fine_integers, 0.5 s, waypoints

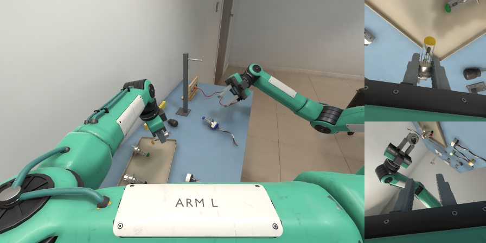R 599 115 985, -32 91 -26, -54 -40 -74, 36. L 562 406 915, 4 -25 -97, 100 6 2, 20. Camera 102 514 1353, 73 -30 -62, -39 -92 -1
59935,11483,98498,-18607,3422,7249,3634,56159,40638,91525,20157,21283,-2331,1974

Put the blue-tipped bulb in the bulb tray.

58536,-361,100871,-18584,3362,7317,3634,54111,50002,86056,22653,18759,-2548,0
